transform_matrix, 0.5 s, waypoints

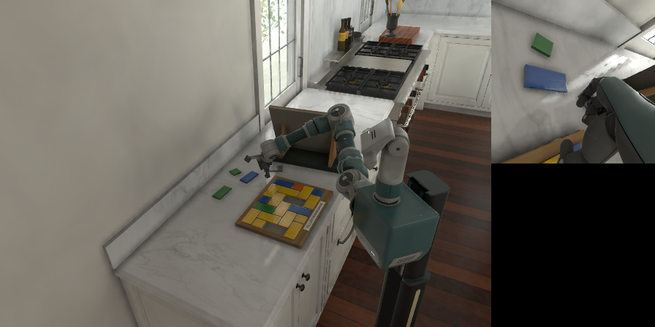R 244 -659 66, -9 0 -100, 3 -100 -1, 34, tips 16 13 109, 15 81 111, 6 44 74, -10 40 66, -22 39 60. Base. Camera 660 753 1110, -19 -81 -55, -96 27 -6
matrix: 0.995 0.034 -0.094 0.244 0.034 -0.999 0.003 -0.659 -0.093 -0.006 -0.996 0.066; gripper: 0.034; thumb: 0.016 0.013 0.109; index: 0.015 0.081 0.111; middle: 0.006 0.044 0.074; ring: -0.010 0.040 0.066; little: -0.022 0.039 0.060
base: 0.000 0.000 0.000

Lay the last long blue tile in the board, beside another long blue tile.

matrix: 0.845 0.535 0.007 0.297 0.535 -0.845 0.004 -0.737 0.008 0.001 -1.000 0.058; thumb: 0.015 0.013 0.109; index: 0.015 0.080 0.110; little: -0.021 0.039 0.059
